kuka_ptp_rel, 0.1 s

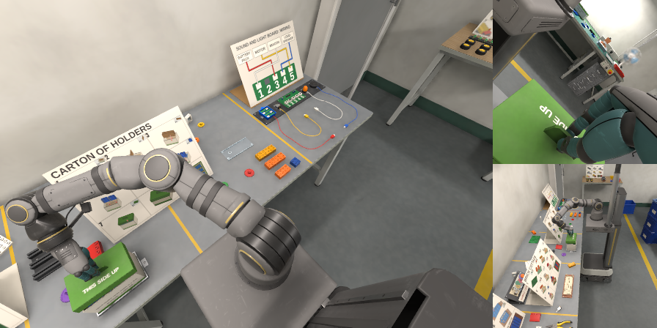R joints -11 77 69 61 -24 95 -115, 315 354 938, -17 6 -98, -99 2 17, 0, tips 13 33 105, 14 45 106, 6 38 54. Torso joints 589. Base. Head -40 55. Camera -5 113 1550, 44 -37 -82, -64 -77 0

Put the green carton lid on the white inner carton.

PTP_REL {A1 -0.11, A2 0.09, A3 -0.06, A4 0.00, A5 -0.02, A6 -0.15, A7 0.01}
